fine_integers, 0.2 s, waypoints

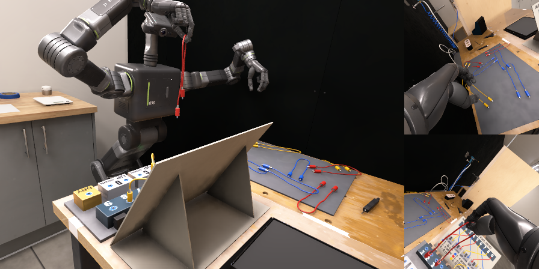R 410 -172 1335, 42 16 -89, 83 34 45, 0, tips 16 42 125, 24 47 125, 7 47 125, -10 43 56, -22 42 51. L 440 291 1156, 9 -17 -98, -100 0 -9, 27, tips 15 -26 124, 23 -68 125, 6 -68 126, -10 -40 66, -21 -39 59. Base. Camera 980 -780 1292, -58 75 -32, 77 64 8
41007,-17171,133531,15802,23398,5480,0,1577,4191,12451,2410,4704,12468,705,4657,12528,-1009,4331,5573,-2179,4177,5099,44047,29109,115616,21626,-21777,2871,2743,1531,-2566,12419,2345,-6788,12523,612,-6829,12556,-971,-3995,6582,-2135,-3911,5929,0,0,0

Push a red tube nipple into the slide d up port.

41011,-17172,133530,15995,23286,5426,0,1628,5508,11962,2166,4100,12235,566,4052,12181,-1001,4292,5562,-2093,4041,5233,44049,29103,115613,21629,-21782,2869,2670,1535,-2557,12420,2343,-6793,12521,610,-6835,12553,-979,-4004,6543,-2097,-3925,5896,0,-95,237
